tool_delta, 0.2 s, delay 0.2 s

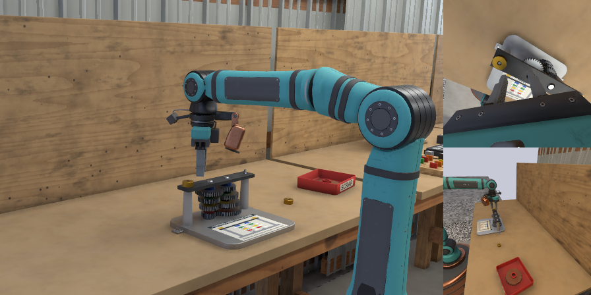R -43 365 1494, 0 100 0, 5 0 100, 42. Camera 525, 1 20 98, 100 -3 0

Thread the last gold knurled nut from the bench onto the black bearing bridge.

R420581497500499430500
